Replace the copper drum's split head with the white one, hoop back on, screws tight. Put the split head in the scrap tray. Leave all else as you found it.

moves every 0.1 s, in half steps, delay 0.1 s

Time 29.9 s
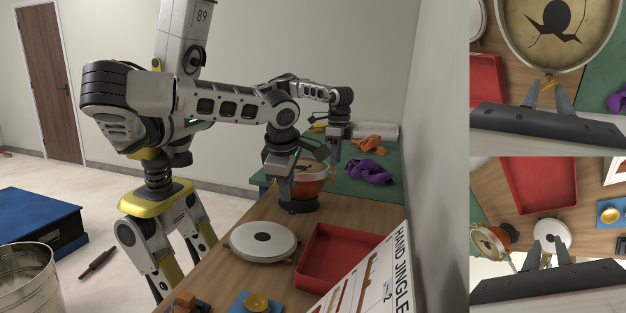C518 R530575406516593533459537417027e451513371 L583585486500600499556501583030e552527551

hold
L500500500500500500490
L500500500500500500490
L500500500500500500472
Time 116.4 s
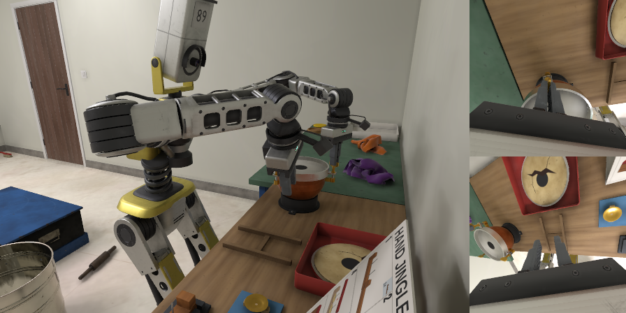C518 R531572408517593533458537417026e453526367 L583586486500600500417499445004e551524551

L503500500500608500500
L503500500502596499500
L503500500499572498500
L503500500499556498500
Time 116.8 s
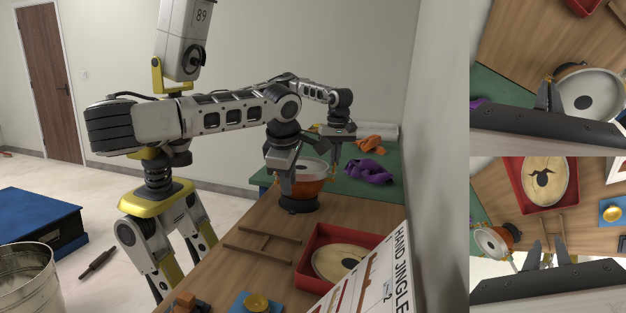C518 R531572408517593533458537417026e453526367 L583586486500600500401500514004e552526551

L503500500500552500500
L503500500500554500500
L503500500499554498500
L503500500499546498500
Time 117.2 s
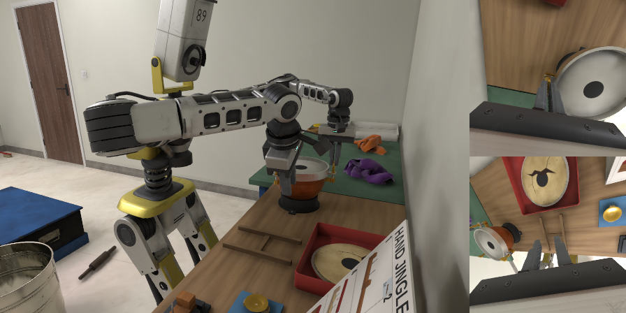C518 R531572408517593533458537417026e453526367 L583586486499600500413499548006e552527551

L503500500502534499500
L503500500502524499500
L503500500500522500500
L503500500500522500500
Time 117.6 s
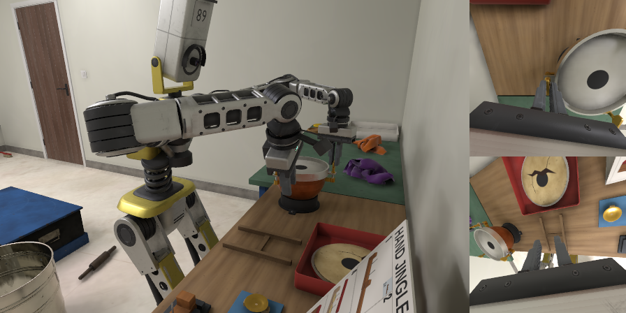C518 R531572408517593533458537417026e453526367 L583586486500600500424500565009e552528551

L503500500499522498500e498496501
L503500500499518498500
hold
hold
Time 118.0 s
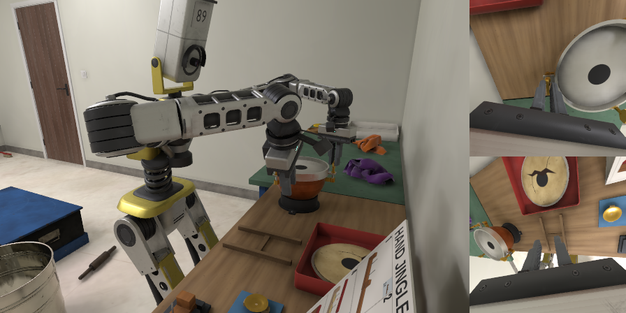C518 R531572408517593533458537417026e453526367 L583586486500600500431500572010e552527552

L500500500500500500500
hold
hold
hold
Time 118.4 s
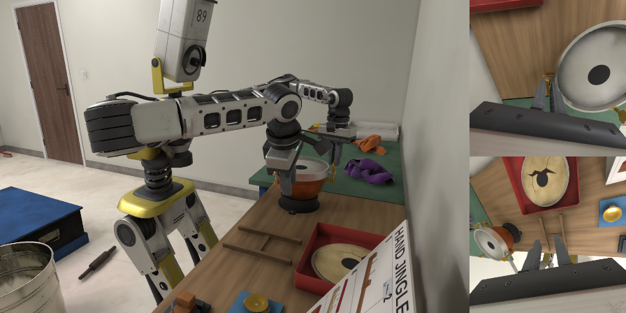C518 R531572408517593533458537417026e454526367 L583586486499600500430500571010e552527552

L502500499500502500516
L503500500502500499500
L503500500502498499500
R498500501500500500505 L500496500500496500500
R488494507 L499476498
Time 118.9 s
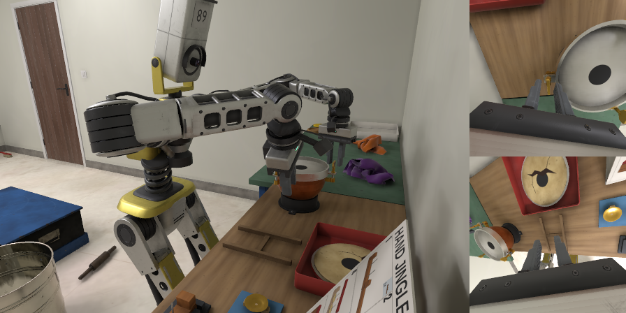C518 R531572408517593533458537417026e454526367 L583586486500600500429500571026e552527551

R473488514500500500511 L497456503500496500507
R454480522 L481440515500486500500
R439474530500500500511 L463434530500470500514
R433472535 L443442547500454500500
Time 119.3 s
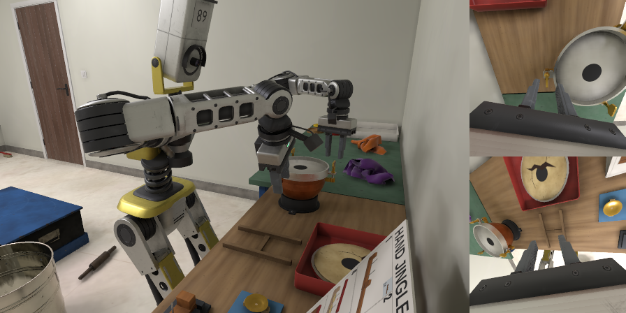C518 R525570411517593533458537417042e449526366 L582578488500600500425500566033e551524553

R433472535500500500511 L429456558500442500513
R433472535 L424462565500436500500e461486576
R434470533501500502511 L422462566501436502514e459490573
R431472533 L421462565501436502500e458498568
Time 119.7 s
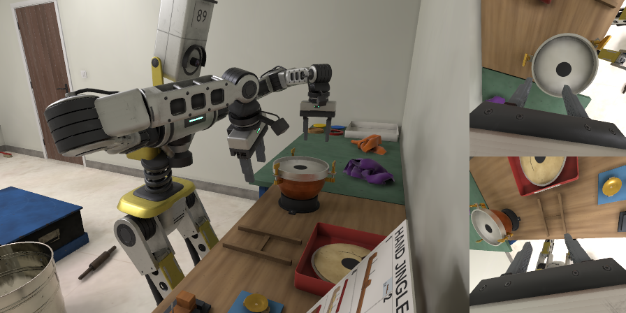C518 R512564417517593533458537417064e440524364 L570568498501600500407501537060e544520568

R436474532500498500505 L424464562500438503506e458506563
R449478526 L438470551500450503500e465506549
R466484518 L457480536501464502500
R484494508 L477490519501480502500
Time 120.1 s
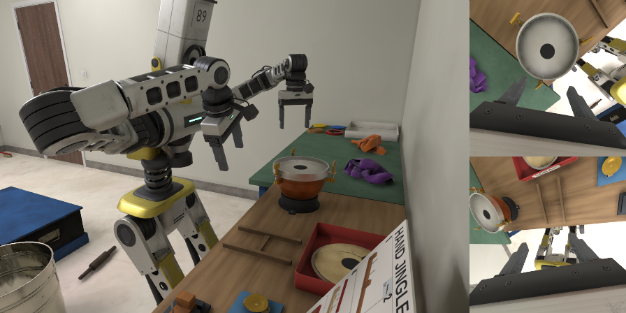C518 R497558425517593533459537417080e432523364 L552559513501600499401501488080e535521581

R496500501501500502500
hold
hold
hold
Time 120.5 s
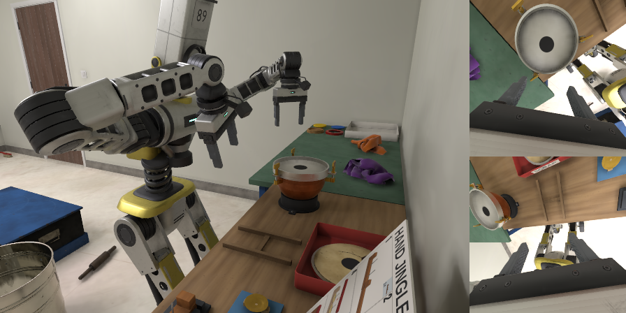C518 R495557426517593533458537417080e431523364 L549558515500600500402500479080e534521583

hold
hold
hold
hold
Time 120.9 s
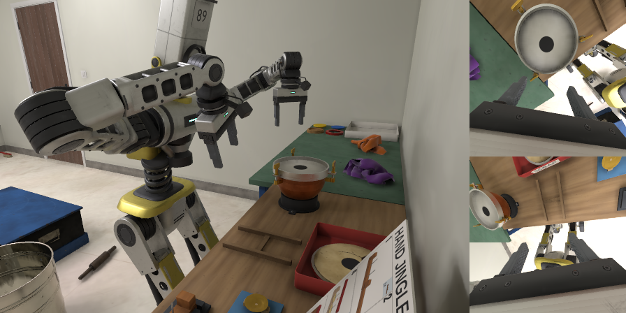C518 R495557426517593533458537417080e431523364 L549558515500600500402500479080e534521583

hold
hold
hold
hold
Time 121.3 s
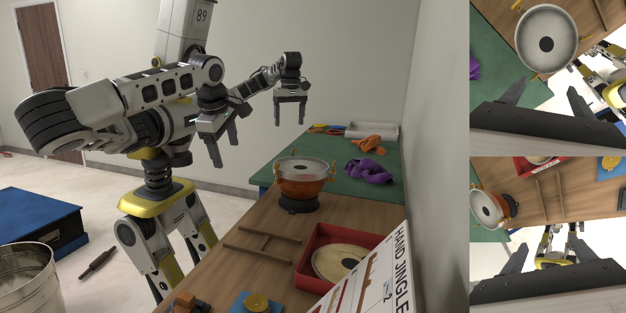C518 R495557426517593533458537417080e431523364 L549558515500600500402500479080e534521583

done
